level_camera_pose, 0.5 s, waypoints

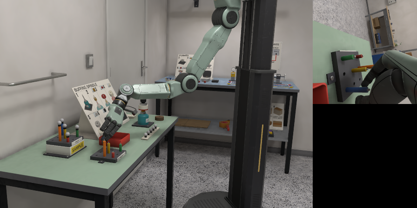R -232 457 1377, -55 81 -19, 24 -6 -97, 9, tips 20 36 148, 21 77 151, 8 52 87, -13 48 79. Base. Camera 523, 0 21 98, 100 -2 0
R442614594445581481524494403009t500500500i500500500m500500500r500500500 B500500500

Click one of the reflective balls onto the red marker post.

R444608597445582481524494403016t500495500i500504499m500501502
